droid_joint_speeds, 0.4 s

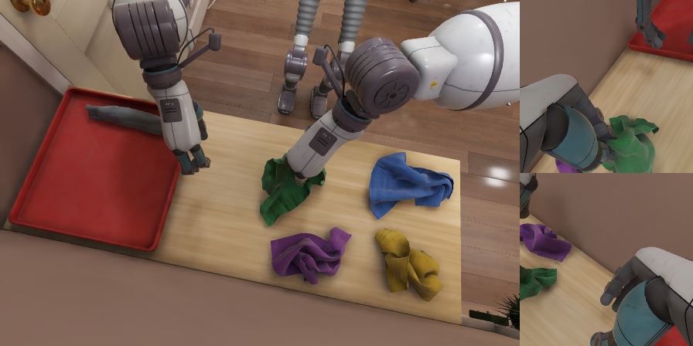R joints 66 42 -13 107 52 -91 18, 760 -320 171, -3 13 -99, 98 17 0, 42, tips 22 27 153, 30 89 154, 6 89 154. L joints 124 24 -94 96 73 -66 46, 763 -94 178, -12 6 -99, -85 51 13, 0, tips 19 -49 154, 30 -60 154, 5 -61 154. Torso joints 401. Base. Camera 980 -177 765, -29 -1 -96, -14 99 3

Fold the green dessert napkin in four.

[0.00, 0.00, 0.00, 0.00, 0.00, 0.00, 0.00, 0.65, 0.000, 0.000, 0.000, 0.000, 0.000, 0.000, 0.000, 0.000, 0.000, 0.02, 0.15, 0.03, 0.32, -0.47, -0.05, 0.70, 1.00, 0.000, 0.000, 0.000, 0.000, 0.000, 0.000, 0.000, 0.000, 0.000, 0.000, 0.000, 0.000, 0.000]
